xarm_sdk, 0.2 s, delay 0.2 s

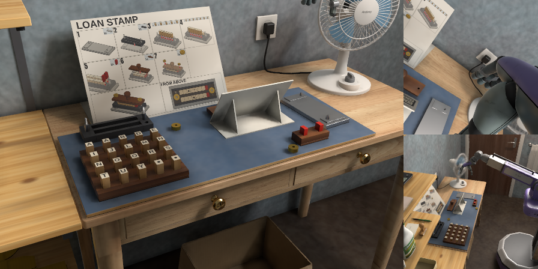R 742 -48 324, 0 0 -100, 100 0 0, 93, tips 15 -10 122, 21 103 119, 4 105 123, -13 105 119, -28 101 98. Base. Camera -144 636 566, 80 -33 -50, -38 -93 1
arm.set_servo_cartesian([742.0, -48.4, 323.6, -179.9, 0.0, 90.0])
arm.set_gripper_position(850)
arm.move_thumb(14.8, -9.7, 122.0)
arm.move_index(21.3, 103.4, 119.1)
arm.move_middle(3.9, 105.1, 122.9)
arm.move_ring(-12.6, 105.4, 119.5)
arm.move_little(-28.4, 101.5, 98.4)
base.move(0.0, 0.0, 0.0)

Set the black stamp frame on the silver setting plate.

arm.set_servo_cartesian([741.9, -48.6, 324.0, -179.9, 0.0, 90.0])
base.move(16.1, 24.7, 0.0)
